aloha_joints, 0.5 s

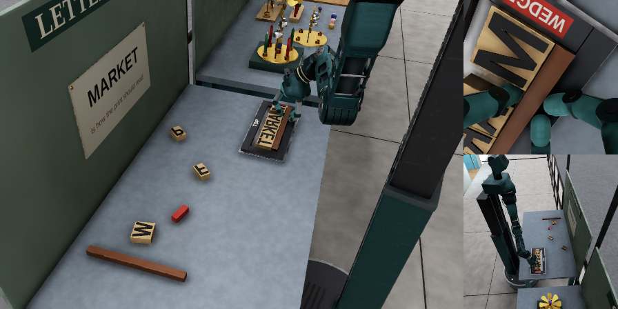R joints 65 4 93 41 -87 105, 294 -275 878, 4 2 -100, -98 -20 -4, 20, tips 0 -29 153, 11 6 147, -12 7 147. Torso joints 811. Base. Camera -52 845 1674, 34 -68 -65, -88 -48 4
[1.135, 0.073, 1.624, 0.717, -1.520, 1.835, 0.14, 0.000, -0.029, 0.153, 0.011, 0.006, 0.147, -0.012, 0.007, 0.147, 0.811, 0.000, 0.000, 0.000]

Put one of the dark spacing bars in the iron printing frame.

[1.136, 0.076, 1.622, 0.717, -1.522, 1.835, 0.34, 0.000, -0.027, 0.153, 0.035, 0.020, 0.154, -0.030, 0.017, 0.154, 0.811, 0.000, 0.000, 0.000]
